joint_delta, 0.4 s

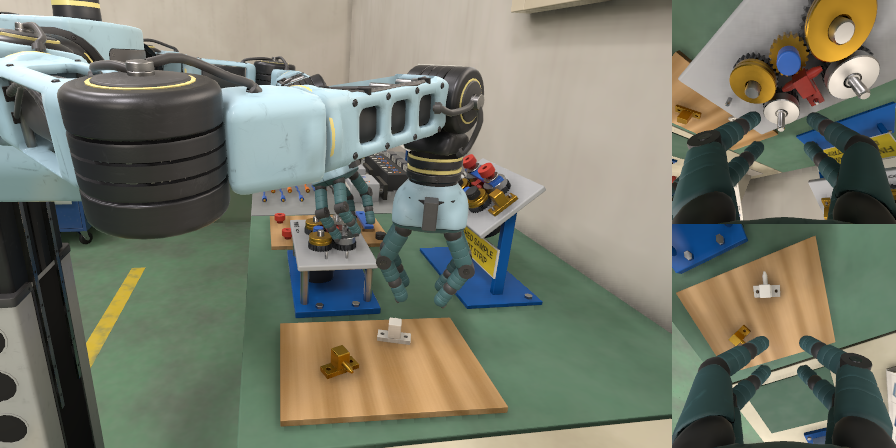R joints 81 59 -78 97 86 -94 59, 496 -290 136, 1 1 -100, 94 -35 0, 31, tips 19 -23 131, 19 24 131, -19 23 131, -19 -23 131. L joints 86 21 -91 108 66 -74 -35, 459 -47 127, 34 -24 -91, 58 82 0, 47, tips 18 31 131, 19 -32 132, -19 -31 131, -19 31 131. Torso joints 727. Base. Camera 308 -759 392, 16 93 -34, 99 -16 3

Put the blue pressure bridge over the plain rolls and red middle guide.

R500499500500500499501499t500499500i500500501m500500500r500500500 L526607554491644474253484t500491499i500511498m500510499r500489498 B500500500
